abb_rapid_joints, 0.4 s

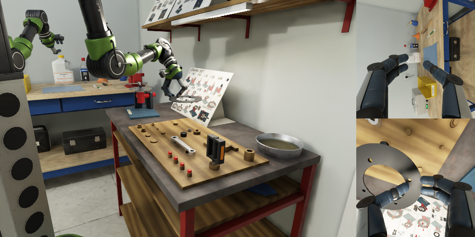R joints 11 6 99 -45 -106 -94, 467 -377 1008, -1 -5 -100, 32 95 -5, 20, tips 0 -21 130, 12 17 131, -12 17 131. L joints 20 8 124 0 -99 0, 611 413 1241, 89 33 -30, -29 -10 -95, 30, tips 0 24 145, 12 -23 146, -12 -23 146. Torso joints 802. Base. Camera -504 -705 1223, 91 29 -30, 31 -95 1
T_ROB_R: MoveAbsJ [10.8,6.1,99.0,-44.7,-106.2,-94.5], vmax, fine, tool0;
T_ROB_R: g_MoveTo 20.3;
T_ROB_R: Set_thumb [0.0,-20.7,129.9];
T_ROB_R: Set_index [11.5,16.8,131.1];
T_ROB_R: Set_middle [-11.5,16.5,131.0];
T_ROB_L: MoveAbsJ [19.9,7.9,123.7,-0.2,-99.3,-0.1], vmax, fine, tool0;
T_ROB_L: g_MoveTo 29.7;
T_ROB_L: Set_thumb [0.0,24.0,145.5];
T_ROB_L: Set_index [11.5,-22.9,146.1];
T_ROB_L: Set_middle [-11.5,-22.9,146.1];
Set_torso [802.3];
Set_base [0.0,0.0,0.0];

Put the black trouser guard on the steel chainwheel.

T_ROB_R: MoveAbsJ [-0.2,6.7,102.1,-44.0,-102.5,-104.2], vmax, fine, tool0;
T_ROB_R: g_MoveTo 5.5;
T_ROB_R: Set_thumb [0.0,-7.9,123.1];
T_ROB_R: Set_index [11.5,7.7,127.1];
T_ROB_R: Set_middle [-11.5,8.4,127.0];
T_ROB_L: g_MoveTo 30.2;
T_ROB_L: Set_thumb [0.0,23.6,145.4];
T_ROB_L: Set_index [11.5,-23.2,146.2];
T_ROB_L: Set_middle [-11.5,-23.2,146.2];
Set_base [-0.1,-0.1,0.0];
